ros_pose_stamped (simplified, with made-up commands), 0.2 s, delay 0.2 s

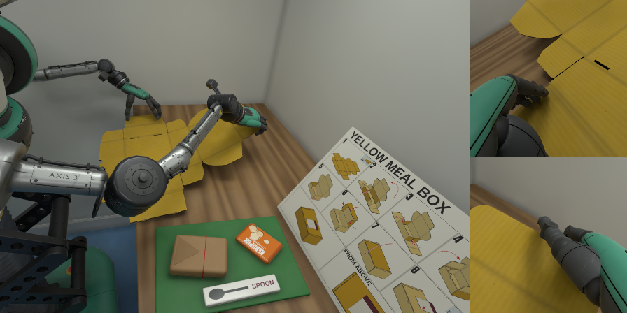R 717 58 900, 16 36 -92, 97 10 21, 0, tips 64 96 80, 23 81 105, 4 85 111, -13 78 106, -31 69 91. L 424 354 820, 5 -28 -96, -94 31 -14, 96, tips 16 12 122, 21 -106 124, 5 -106 125, -12 -107 121, -28 -104 102. Base. Camera 319 -631 1350, 40 71 -58, 91 -40 13
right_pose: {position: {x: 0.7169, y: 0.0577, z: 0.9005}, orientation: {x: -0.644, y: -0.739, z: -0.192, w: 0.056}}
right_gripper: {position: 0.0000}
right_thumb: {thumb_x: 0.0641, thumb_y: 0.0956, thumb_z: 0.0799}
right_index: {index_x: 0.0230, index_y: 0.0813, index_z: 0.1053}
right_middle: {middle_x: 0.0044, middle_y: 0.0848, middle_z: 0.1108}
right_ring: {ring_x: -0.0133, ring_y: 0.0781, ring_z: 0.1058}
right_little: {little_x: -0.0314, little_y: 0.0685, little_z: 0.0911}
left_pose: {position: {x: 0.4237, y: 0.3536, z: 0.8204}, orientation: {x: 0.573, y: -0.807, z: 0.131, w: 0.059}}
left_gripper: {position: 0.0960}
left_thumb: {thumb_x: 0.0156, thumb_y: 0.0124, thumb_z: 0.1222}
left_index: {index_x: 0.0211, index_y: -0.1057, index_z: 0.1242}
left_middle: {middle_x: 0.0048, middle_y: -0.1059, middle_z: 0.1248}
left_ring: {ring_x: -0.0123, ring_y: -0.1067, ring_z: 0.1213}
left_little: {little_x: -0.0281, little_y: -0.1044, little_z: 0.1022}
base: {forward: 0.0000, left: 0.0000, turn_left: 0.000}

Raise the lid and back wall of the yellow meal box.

right_pose: {position: {x: 0.6598, y: 0.0594, z: 0.9844}, orientation: {x: -0.610, y: -0.767, z: -0.189, w: 0.068}}
right_thumb: {thumb_x: 0.0647, thumb_y: 0.0956, thumb_z: 0.0792}
right_index: {index_x: 0.0229, index_y: 0.0796, index_z: 0.1042}
right_middle: {middle_x: 0.0044, middle_y: 0.0846, middle_z: 0.1107}
right_little: {little_x: -0.0315, little_y: 0.0684, little_z: 0.0910}
left_pose: {position: {x: 0.4246, y: 0.3536, z: 0.8010}, orientation: {x: 0.582, y: -0.802, z: 0.102, w: 0.087}}
left_gripper: {position: 0.0880}
left_thumb: {thumb_x: 0.0139, thumb_y: 0.0075, thumb_z: 0.1231}
left_middle: {middle_x: 0.0032, middle_y: -0.1072, middle_z: 0.1260}
left_ring: {ring_x: -0.0125, ring_y: -0.1069, ring_z: 0.1215}
